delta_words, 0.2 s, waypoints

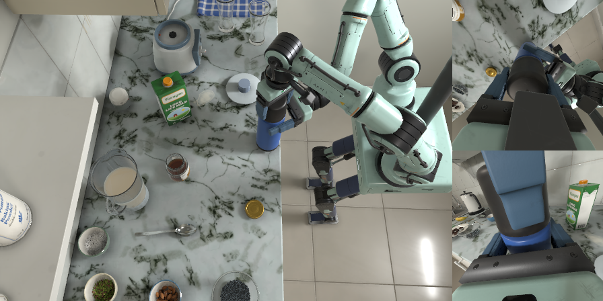R 94 913 506, -91 9 -40, -40 0 92, 76. L 109 851 512, 0 100 0, 80 0 60, 74. Camera 1092, -2 91 41, 100 2 0

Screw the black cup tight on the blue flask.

R up 1 away 1 cw 1 close 10 L right 1 away 1 ccw 2 close 40
